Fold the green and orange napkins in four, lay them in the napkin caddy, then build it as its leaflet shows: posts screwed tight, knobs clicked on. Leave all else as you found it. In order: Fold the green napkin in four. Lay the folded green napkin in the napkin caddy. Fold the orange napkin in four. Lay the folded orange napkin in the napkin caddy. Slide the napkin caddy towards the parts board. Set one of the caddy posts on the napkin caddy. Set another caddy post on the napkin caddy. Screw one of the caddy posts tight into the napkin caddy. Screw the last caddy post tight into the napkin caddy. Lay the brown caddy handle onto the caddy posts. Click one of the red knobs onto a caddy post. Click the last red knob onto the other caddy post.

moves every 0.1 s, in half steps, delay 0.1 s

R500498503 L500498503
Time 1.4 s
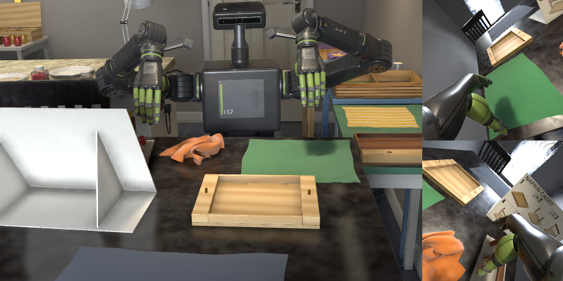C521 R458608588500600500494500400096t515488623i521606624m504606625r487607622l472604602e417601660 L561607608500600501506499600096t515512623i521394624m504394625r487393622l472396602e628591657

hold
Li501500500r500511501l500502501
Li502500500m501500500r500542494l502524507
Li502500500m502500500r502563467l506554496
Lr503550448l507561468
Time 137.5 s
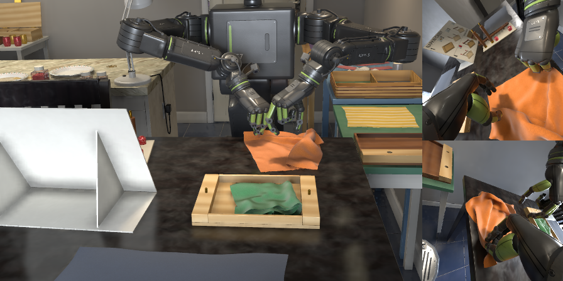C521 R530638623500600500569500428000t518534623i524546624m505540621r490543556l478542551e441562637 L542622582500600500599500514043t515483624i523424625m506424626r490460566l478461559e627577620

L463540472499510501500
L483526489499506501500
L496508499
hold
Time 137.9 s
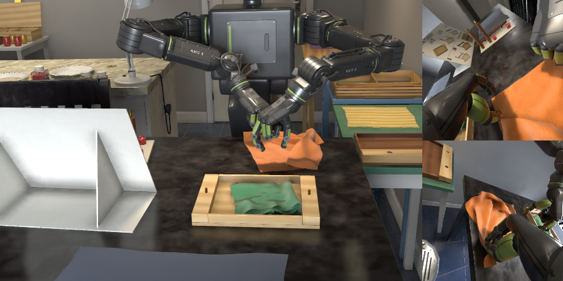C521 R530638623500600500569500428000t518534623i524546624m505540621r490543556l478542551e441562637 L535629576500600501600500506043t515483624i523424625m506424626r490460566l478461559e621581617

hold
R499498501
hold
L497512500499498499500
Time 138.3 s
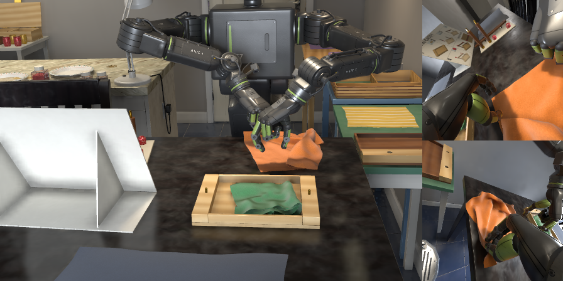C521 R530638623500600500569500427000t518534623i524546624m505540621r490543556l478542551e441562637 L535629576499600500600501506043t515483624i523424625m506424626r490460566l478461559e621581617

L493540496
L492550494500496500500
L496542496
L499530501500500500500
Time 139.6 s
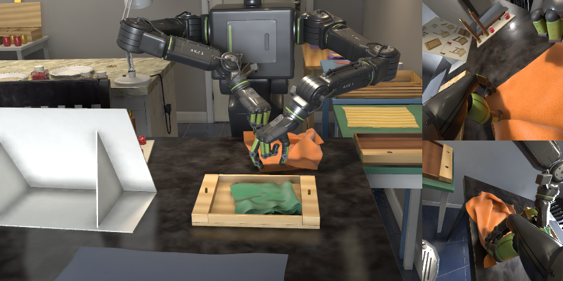C521 R530638623500600500569500428000t518534623i524546624m505540621r490543556l478542551e441562637 L533641575499600500600501508041t515482624i524426625m506426625r490460566l478461559e618587617

Lt500495500i500504500m500504500
Lt500495500i500504500m500504500
Lt500495500m500504500
Lt500494499i500504500m500504500
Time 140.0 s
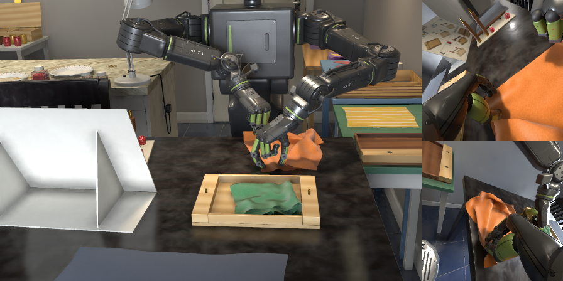C521 R530638623500600500569500427000t518534623i524546624m505540621r490543556l478542551e441562637 L534641575500600500600500508034t515480625i524430625m506431625r490460566l478461559e618587617

Li500504500m500504500
Lt500494499m500504500
Lt500496500i500503500m500504500
Li500503500m500504500
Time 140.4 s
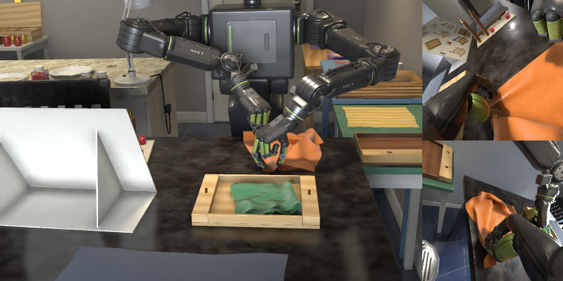C521 R530638623500600500569500427000t518534623i524546624m505540621r490543556l478542551e441562637 L533641574499600500600501508025t515475624i524433625m506435625r490460566l478461559e618587617

Lt500497500m500504500
Lt500496500i500498500m500504500
Lm500504500
Lt500496500m500504500
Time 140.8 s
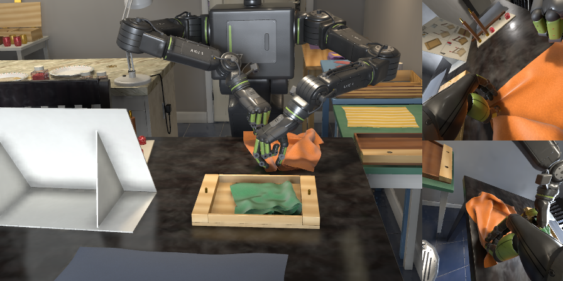C521 R530638623500600500569500427000t518534623i524546624m505540621r490543556l478542551e441562637 L534641575499600500600501508019t515472624i523435625m506440625r490460566l478461559e618587617

Lt500496500i500497501m500504500
Lt500496500m500504500
Lt500495500m500505500
Lt500495500m500505500
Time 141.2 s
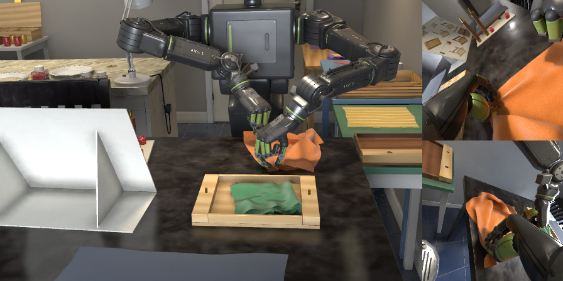C521 R530638623500600500569500428000t518534623i524546624m505540621r490543556l478542551e441562637 L534641575500600500600500508016t515470625i523434625m506445625r490460566l478461559e618587617

Lt500494500m500505500
Lt500493500m500505500
Lt499492499m500505500
Lt499491499
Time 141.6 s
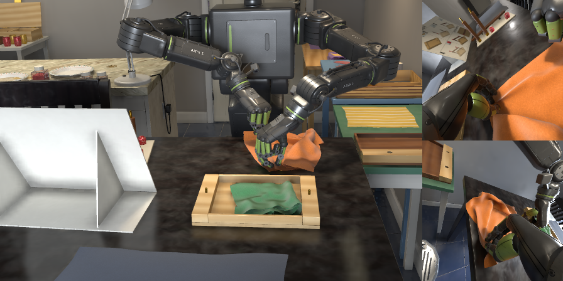C521 R530638623500600500569500428000t518534623i524546624m505540621r490543556l478542551e441562637 L534640575500600500600500508012t516469626i523432625m506451626r490460566l478461559e618587617

Lt500490499
Lt500491499
Lt500489499
Lt500488498
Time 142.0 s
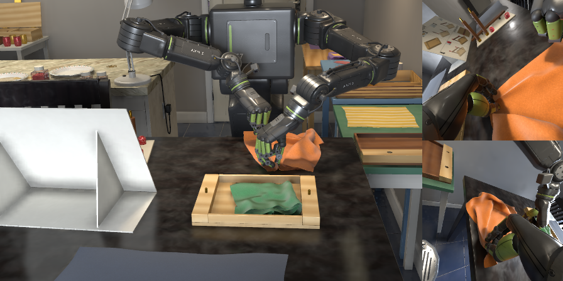C521 R530638623500600500569500428000t518534623i524546624m505540621r490543556l478542551e441562637 L534640575500600500600500508008t515465626i523432625m506453626r490460566l478461559e618587617

R497494500 L499504504t500490498i500501500
R500486497500498500500 L501486507500496500500t501481493i500507498m499507496r500500499l501500499
R501474493500496500500 L506462509500492500500t503469487i499513497m498513492r500500497l501500497e518476504
R503460494500494500500 L514438509499488501500t504462480i498516495m497519488e525464506
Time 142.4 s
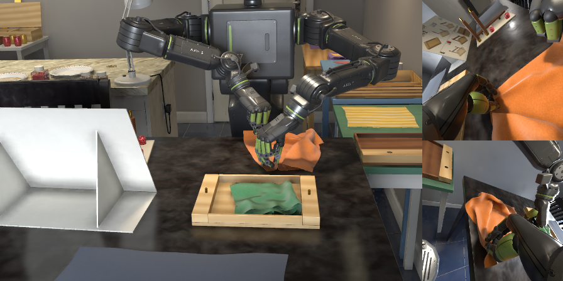C521 R530637622500600500569500428000t518534623i524546624m505540621r490543556l478542551e441561637 L534640575501600500600499509003t516461626i523434625m507451627r490460565l479461559e619586617

R503446492500492500500 L523426509500484503500t502467482r500500497l500500497e533460510
R504432487500490500500 L531416509501476501500r500500497l500500498
R504438487500490500500 L528426506500478500500t499474484m499509494l500500498
R501464493 L514458503500488500500t500477486m500501500r500500497l501499498
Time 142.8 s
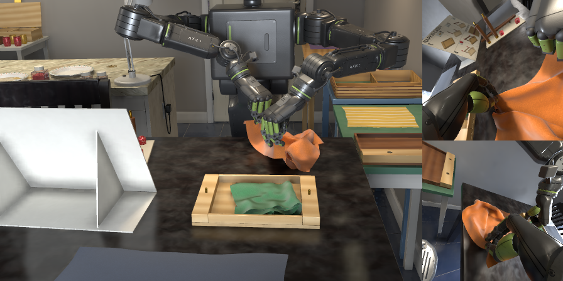C521 R531626620500600500573500432000t518535623i524546624m505540621r490543556l478542551e441551640 L539625576500600500598500522000t519448622i523437624m504467617r491460561l479461556e626577620

R499490499500498500500 Lt501481488m500499501l501499498
Lr499499497l500499498
Ll500500498
Ll500499498
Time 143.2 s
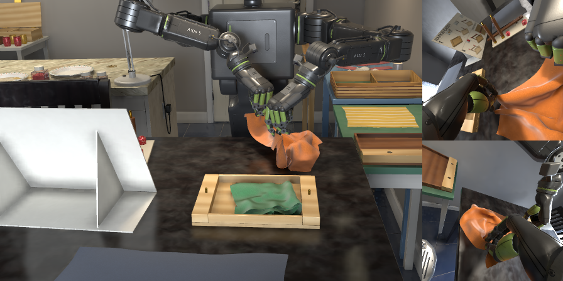C521 R531621618500600500575500434000t518535623i524546624m505540621r490543556l478542551e441548641 L541620576500600500596500527000t517445620i524436625m504468617r490460558l479459553e628575620

Lr500499499l500499499
R497500506 L501496504
R496500504 Lr500498499
hold
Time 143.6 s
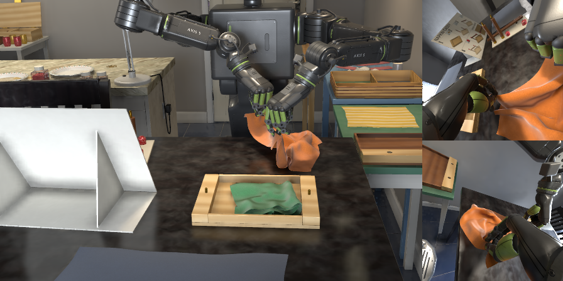C521 R531621619500600500575500434000t518535623i524546624m505540621r490543556l478542551e440548641 L541620576500600500596500527000t517445620i524436625m504468617r490459557l478458551e628575621

hold
hold
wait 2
R500480500500498500500e503480506 L507480501500496500500
R503458497500494500500 L513458499500492500500
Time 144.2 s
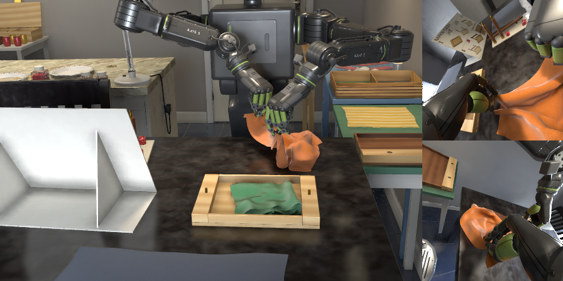C521 R531621619500600500575500434000t518535623i524546624m505540621r490543556l478542551e440547641 L541620576500600500596500527000t517445620i524436625m504468617r490457556l478458551e629574621

R507438493499490499500 L521436496499488501500
R507428490499488499500 L527426496500486500500
R504424487499486501500 L527422496497486500500
R501424484497484503500 L527422493497484500500
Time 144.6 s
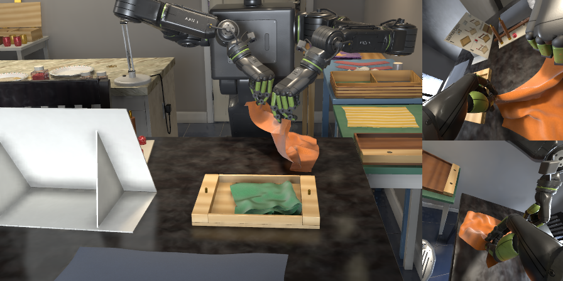C521 R532610617500600500579500439000t518535623i524546624m505540621r490543556l478542551e440540644 L546608575500600500594500535000t517445620i524435625m504468617r490457556l478458551e631570622

R497428477494482503500 L527424490496482501500
R493430470493480501500 L525428489492480503500e513464513
R487430465490478501500 L525430489489478503500
R485430462487476504500e496502501 L527428487489476503500
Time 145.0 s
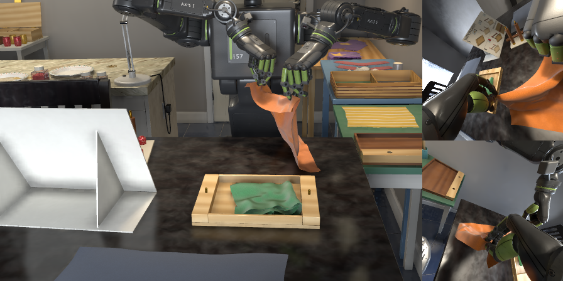C521 R532594611499600496587499450000t518535623i524546624m505540621r490543556l478542551e439537647 L552593573499600496588503547000t517444620i524435625m504468617r490457556l478458551e635563625

R483434458487474504500e501500499 L524432487487476504500
R483438455487474504500 L521436485487476504500
R480444449487476504500 L517442483487476504500
R476450445486478506500 L513448482489474506500
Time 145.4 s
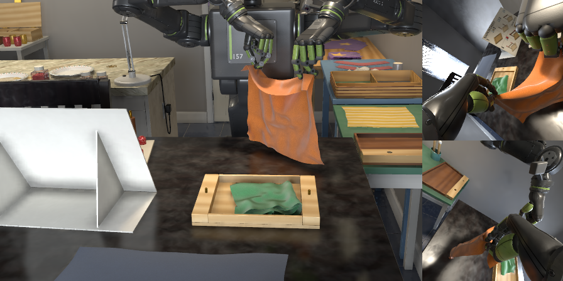C521 R528578600498599486595498469000t518535623i524546624m505540621r490543556l478542551e439538646 L558577568497599485577511563000t517444620i524435625m504468617r490457556l478458551e638557629

R475458441487480507500 L507456482487474507500
R473460439489482506500 L504460482487474507500
R472462438489482506500 L501462482490474507500
R472464435487482507500e531500483 L500464480490476507500
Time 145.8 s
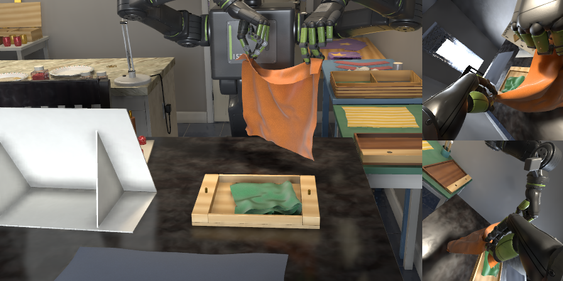C521 R523570588496597478598500482000t518535623i524546624m505540621r490543556l478542551e442540643 L560569564496597477564520574000t517444620i524435625m504468617r490457556l478458551e638554629

R472470432489484506500e538496482 L497470477489476508500
R473478433489486506500 L496478476490478507500
R473488431489488506500 L492486472489482506500
R476492428489488506500 L489492469489484506500
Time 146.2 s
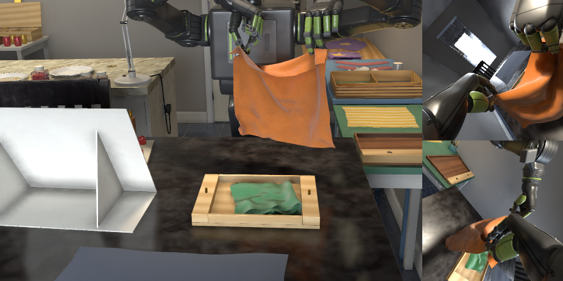C521 R517564571495595469600503495000t518535623i524546624m505540621r490543556l478542551e452541638 L559562557495595469547530583000t517444620i524435625m504468617r490457556l478458551e635552628

R479496436491490506500 L489496472491488506500
R483498455493494504500 L493498479493490504500
R490498479 L494498491
hold
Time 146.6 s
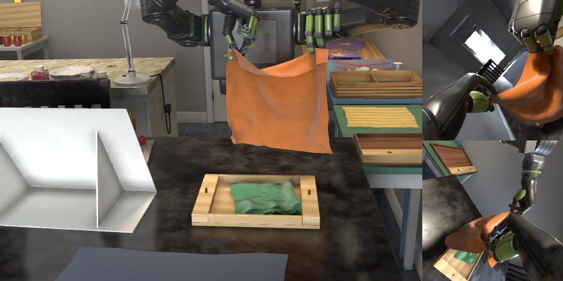C521 R513564558495593464600506501000t517535623i524546624m505540621r490543556l478542551e461542634 L558562551495593463538536585000t517444620i524435625m504468617r490457556l478458551e632552626

hold
hold
hold
hold
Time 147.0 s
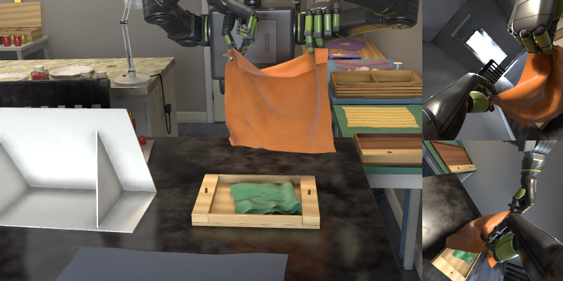C521 R513563558494593463600506501000t517535623i524546624m505540621r490543556l478542551e461542634 L557562551495593463539537585000t517444620i524435625m504468617r490457556l478458551e632552626

R499498501 L500500500
hold
R497498503
hold
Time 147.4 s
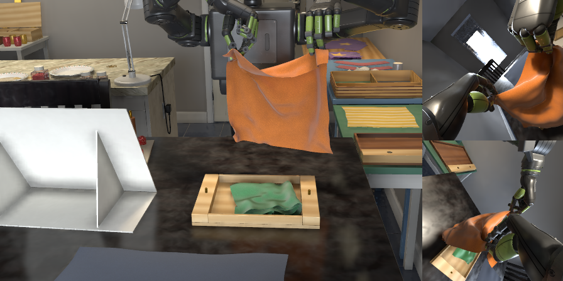C521 R513564557494593463600506501000t517535623i524546624m505540621r490543556l478542551e462542634 L558562551495593463539536585000t517444620i524435625m504468617r490457556l478458551e632552626

hold
hold
hold
hold
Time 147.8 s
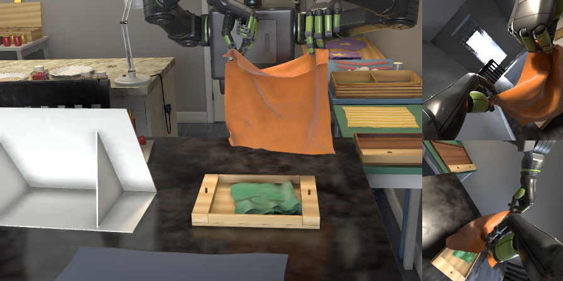C521 R513564557494593463600506501000t517535623i524546624m505540621r490543556l478542551e462542634 L558562551495593463539536585000t517444620i524435625m504468617r490457556l478458551e632552626

L497498503
hold
hold
hold
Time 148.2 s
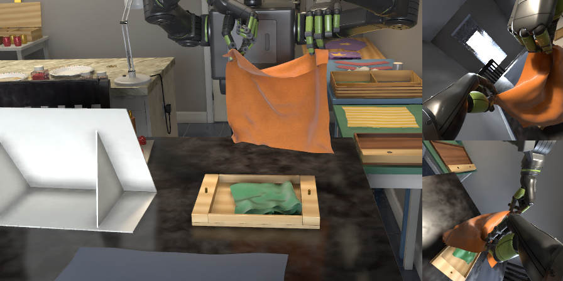C521 R513564557494593463600506501000t517535623i524546624m505540621r490543556l478542551e462542634 L558562551495593463539536585000t517444620i524435625m504468617r490457556l478458551e632552626

hold
hold
hold
hold
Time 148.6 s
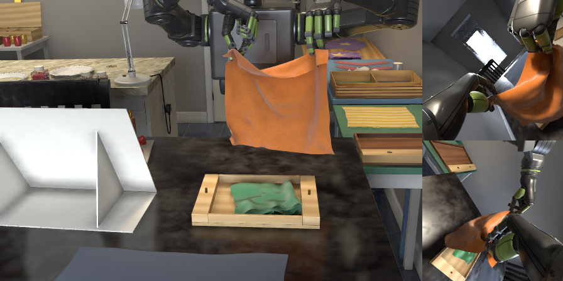C521 R513564557494593463600506501000t517535623i524546624m505540621r490543556l478542551e462542634 L558562551495593463539536585000t517444620i524435625m504468617r490457556l478458551e632552626

hold
hold
hold
hold
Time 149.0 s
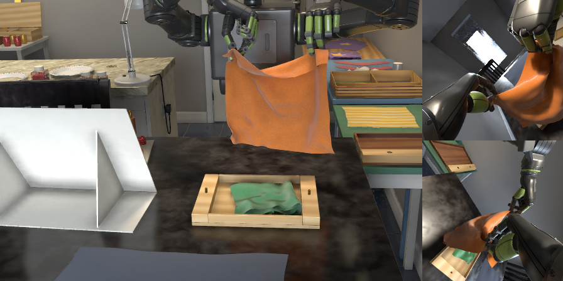C521 R513564557494593463600506501000t517535623i524546624m505540621r490543556l478542551e462542634 L558562551495593463539536585000t517444620i524435625m504468617r490457556l478458551e632552626

hold
hold
hold
hold
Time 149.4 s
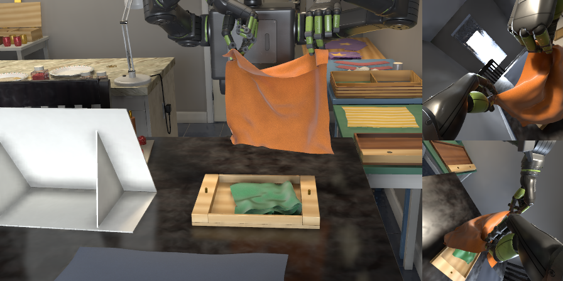C521 R513564557494593463600506501000t517535623i524546624m505540621r490543556l478542551e462542634 L558562551495593463539536585000t517444620i524435625m504468617r490457556l478458551e632552626

hold
hold
hold
hold
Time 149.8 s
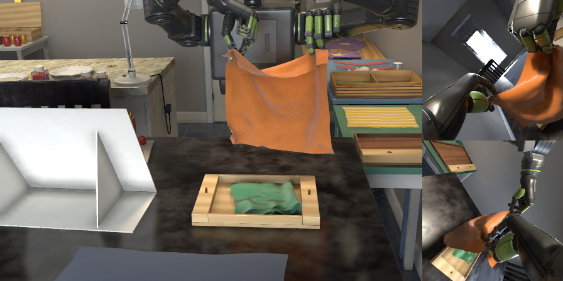C521 R513564557494593463600506501000t517535623i524546624m505540621r490543556l478542551e462542634 L558562551495593463539536585000t517444620i524435625m504468617r490457556l478458551e632552626

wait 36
R493506504499498501500 L503496503
R490514504499496501500 L506494503e504496504
R489516506 L507494501e504496504
R490516507500496500500 L507494501e501498501
R489518506 L507494501
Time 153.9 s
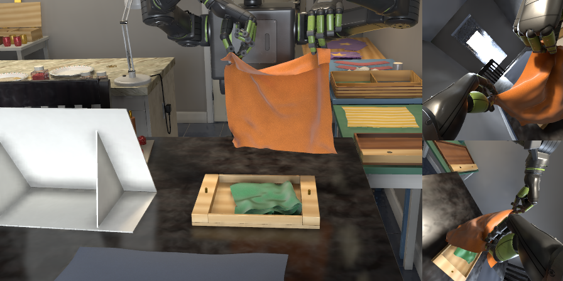C521 R512566557494593463600507503000t517535623i524546624m505540621r490543556l478542551e459543634 L559562550495593463539536585000t517444620i524435625m504468617r490457556l478458551e633552626

R490516504501498501500 L507494501
R493508504
L500496503
hold
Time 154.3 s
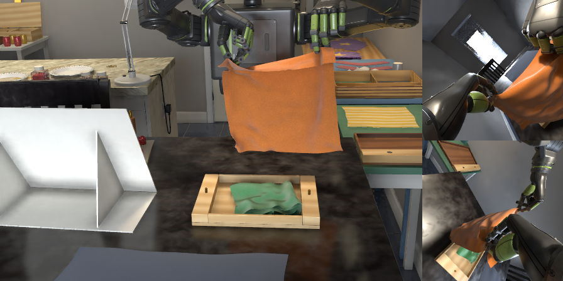C521 R510570558494593463600508505000t517535623i524546624m505540621r490543556l478542551e458545634 L561561550495593463539536585000t517444620i524435625m504468617r490457556l478458551e634552627

hold
hold
hold
L497496503
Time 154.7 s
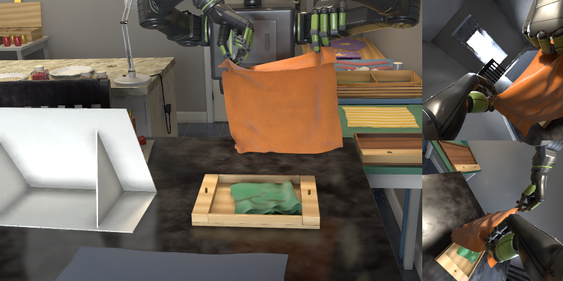C521 R510570558494593463600508504000t517535623i524546624m505540621r490543556l478542551e457545634 L561561550495593463539536585000t517444620i524435625m504468617r490457556l478458551e634552627

L496496504
L497496506
hold
hold
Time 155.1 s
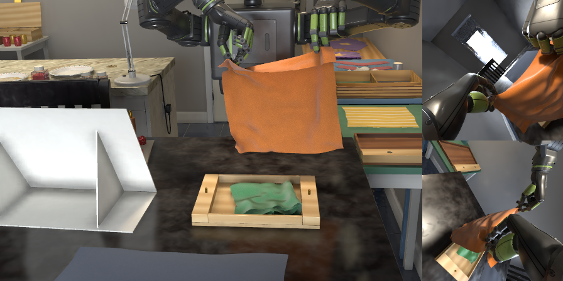C521 R510570558494593463600508504000t517535623i524546624m505540621r490543556l478542551e457545634 L560561550495593463539536585000t517444620i524435625m504468617r490457556l478458551e634552627

hold
hold
hold
hold
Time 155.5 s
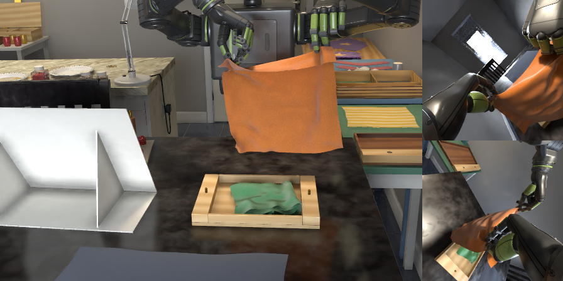C521 R510570558494593463600508504000t517535623i524546624m505540621r490543556l478542551e457545634 L560561550495593463539536585000t517444620i524435625m504468617r490457556l478458551e634552627

hold
hold
hold
hold
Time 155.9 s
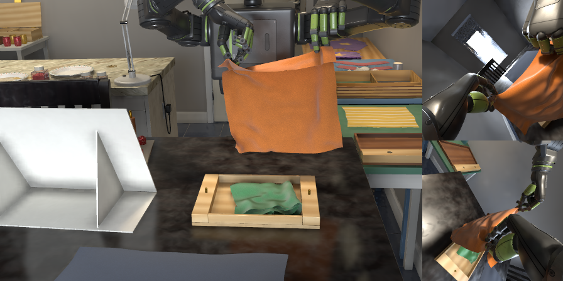C521 R510570558494593463600508504000t517535623i524546624m505540621r490543556l478542551e457545634 L560561550495593463539536585000t517444620i524435625m504468617r490457556l478458551e634552627

hold
hold
hold
hold
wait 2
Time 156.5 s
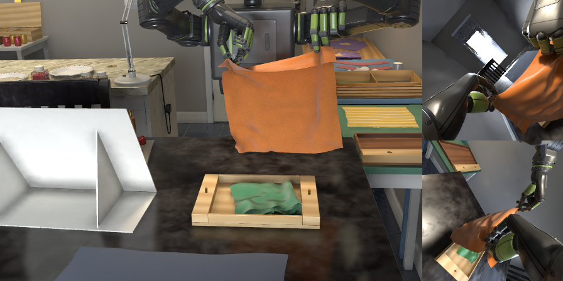C521 R510570558494593463600508504000t517535623i524546624m505540621r490543556l478542551e457545634 L560561550495593463539536585000t517444620i524435625m504468617r490457556l478458551e634552627

hold
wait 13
R497514514503500500500 L499512513504500499500
R499530527507500499500 L500530525507502499500
R498544538508500497500e466518503 L500544537510504499500
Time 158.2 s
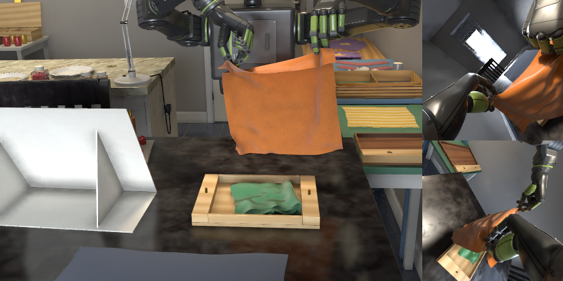C521 R510572559494593465600508505000t517535623i524546624m505540621r490543556l478542551e456546634 L561563552495593465539535585000t517444620i524435625m504468617r490457556l478458551e634552627

R500552545511498497500e462518510 L501552544511504497500
R501554550513498499500e465522510 L503556551513506496500
R504552552513500499500 L504554552513508496500
R506550557511500497500 L506550554513508496500
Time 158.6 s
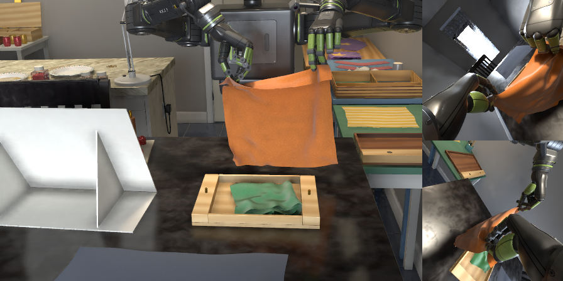C521 R511585570496596474600506506000t517535623i524546624m505540621r490543556l478542551e446551637 L562576563496596473544526586000t517444620i524435625m504468617r490457556l478458551e640557631

R504548558511500497500 L506546557513508496500
R504546558511500497500 L505544559513510496500e523508520
R505544559513500499500 L507546561511510497500
R507544561513500499500 L508544559511510497500
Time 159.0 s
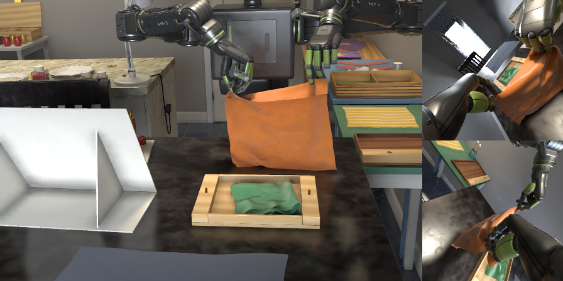C521 R512595583497598482600504506000t517535623i524546624m505540621r490543556l478542551e439556640 L563587575497598482550517585000t517444619i524435625m504468617r490457556l478458551e645560636

R508546559511500497500 L508546559511512497500
R507544561511500497500e476520513 L505542559510512496500
R505542562510500499500e479514513 L505542562510512496500
R507540564508500497500e477516514 L507540564508514497500
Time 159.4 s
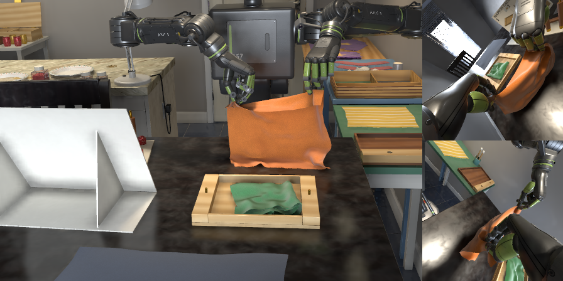C521 R515605596498599490600502506000t517535623i524546624m505540621r490543556l478542551e433560642 L565597588498599490558509581000t517444619i524435625m504467617r490457556l478458551e650563641

R507540564507500499500e479518513 L508538565507516499500
R508536565507500499500e483514511 L508536565507516499500
R508538565507500499500e487512510 L508538565508516497500
R508538565507500499500e487512510 L507538564508516497500
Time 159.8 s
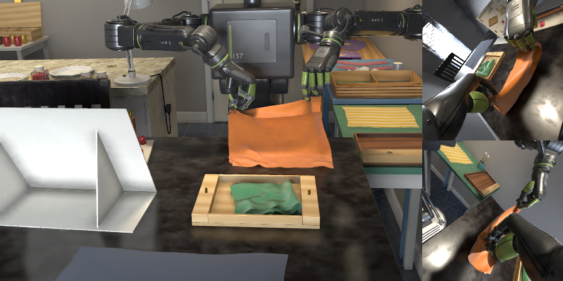C521 R517614610499600495600501506000t517535623i524546624m505540621r490543556l478542551e429563645 L567606602499600495567504574000t517444619i524435625m504467617r490457556l478458551e656567648

R507536564507498499500 L505534562507516499500
R506530554507498499500 L506530554507512499500
R503524542 L504524544504510499500
R501512524 L501512524
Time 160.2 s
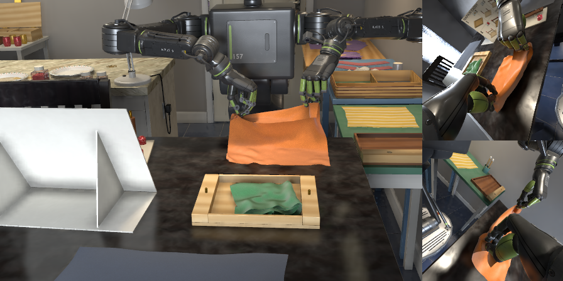C521 R518621621500600499600500507000t517535623i524546624m505540621r490543556l478542551e427566647 L569613614500600499574501567000t517444619i524436625m504468617r490457556l478458551e659569654

R499502510501500499500 L500502508
hold
L499498501
R499498501
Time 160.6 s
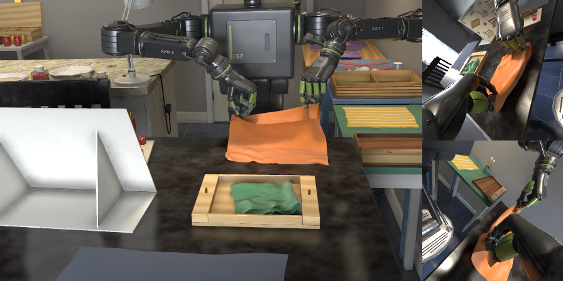C521 R518622622500600500600500506000t517535623i524546624m505540621r490543556l478542551e426566647 L569613614500600500574500567000t517444619i524436625m504468617r490457556l478458551e659569655

hold
R499498499499500501500 L499500496499498501500
R497500489493498501500 L496502482496492501500
R496500479490498501500 L493504467490486501500
R497500472487498501500 L492506458487482501500
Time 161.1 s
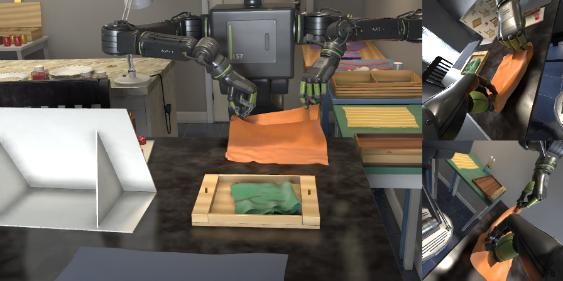C521 R518622621500600498600501507000t517535623i524546624m505540621r490543556l478542551e427566647 L569614612499600498573502569000t517444619i524435625m504468617r490457556l478458551e659569654

R496502467486496503500 L492510452486478503500
R496504467484496501500 L492512452484478504500
R494508469483496503500e509496494 L492516455483478506500
R493512467483494503500e504494496 L492522455483478506500e485510473
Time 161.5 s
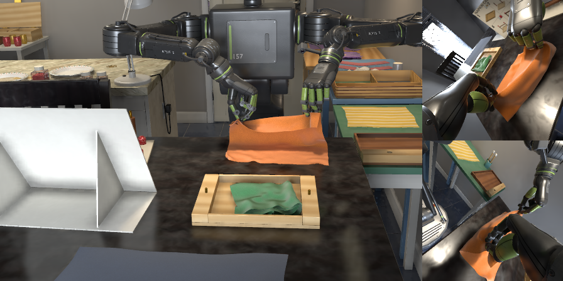C521 R517623612498599487600503509000t517535623i524546624m505540621r490543556l478542551e428566646 L567617600498599487560512579000t517444619i524435625m504467617r490457556l478458551e656572648

R493514467483494503500e506506494 L492526458483478506500
R494518466482494504500e507510493 L492528458482480507500
R494522466482492504500e507512493 L493534462483480508500
R494524469484492504500e507514493 L493536465484480507500
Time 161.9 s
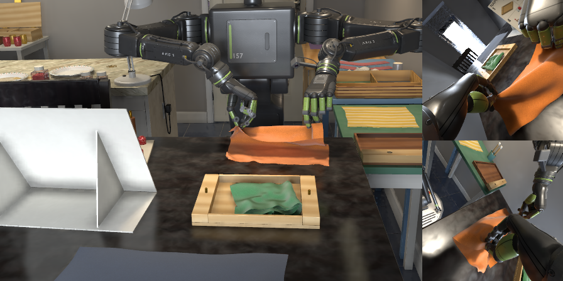C521 R516627604496596474599508514000t517535623i524546624m505540621r490543556l478542551e430567644 L565623590496597474545525586000t517444619i524435625m504467617r490457556l478458551e652576643

R496524476484492504500e506514494 L493534473484484507500
R496530487487492504500e506512494 L496538484489488506500
R497528497493494504500 L499534496492490503500
R499528504496496501500 L500532503494494503500
